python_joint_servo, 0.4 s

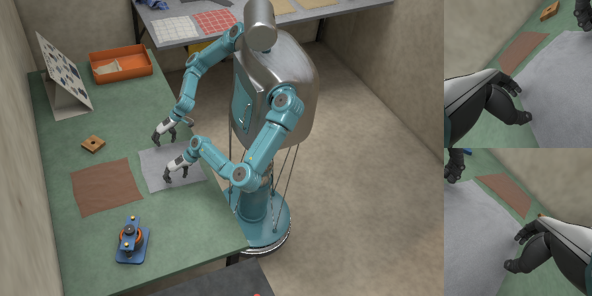R joints 39 32 -69 108 10 -77 69, 443 -110 51, 0 1 -100, 100 2 0, 50, tips 15 14 124, 21 80 126, 4 79 125. L joints 52 33 -86 106 14 -75 82, 445 105 46, 0 0 -100, -100 0 0, 50, tips 15 -14 125, 21 -79 125, 4 -79 126. Torso joints 393. Base. Camera 679 1272 1512, -24 -64 -73, -95 32 3
right.servo_j([0.680, 0.552, -1.197, 1.883, 0.169, -1.341, 1.203])
right.gripper.move(0.050)
right.move_thumb(0.015, 0.014, 0.124)
right.move_index(0.021, 0.080, 0.126)
right.move_middle(0.004, 0.079, 0.125)
left.servo_j([0.913, 0.569, -1.494, 1.851, 0.250, -1.303, 1.439])
left.gripper.move(0.050)
left.move_thumb(0.015, -0.014, 0.125)
left.move_index(0.021, -0.079, 0.125)
left.move_middle(0.004, -0.079, 0.126)
torso.move(0.393)
base.move(0.000, 0.000, 0.000)

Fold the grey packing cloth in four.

right.servo_j([0.654, 0.539, -1.204, 1.820, 0.134, -1.285, 1.213])
left.servo_j([0.880, 0.544, -1.503, 1.802, 0.211, -1.279, 1.458])
